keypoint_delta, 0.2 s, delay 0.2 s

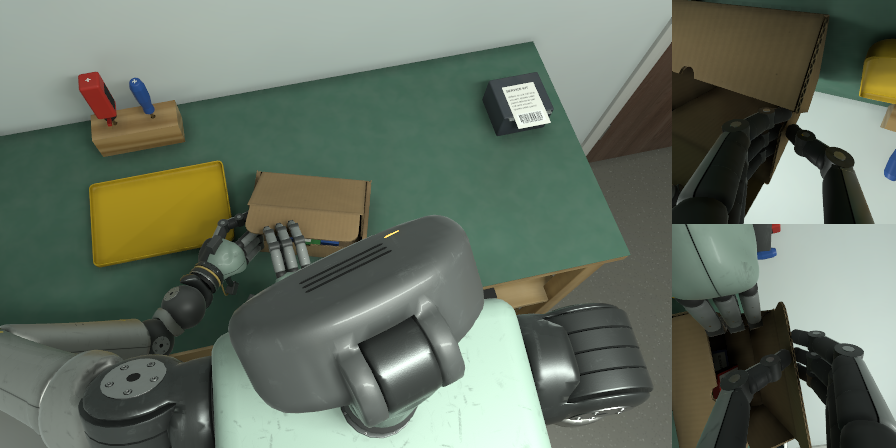R -102 1005 431, -30 -2 95, 11 -99 1, 0, tips 0 0 141, 23 16 145, 0 15 146, -23 15 146. L -169 1076 496, 43 27 86, -90 22 38, 0, tips 0 11 145, 23 -1 144, 0 -7 147, -23 -10 147. Base. Camera 2004, 0 91 41, 100 0 0

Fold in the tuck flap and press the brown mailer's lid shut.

R500500500499501499499501499t500510494i500494498m500490497r500489496 L500500500495501502506499498t500504500i500495500m500496500r500496500 B500500500
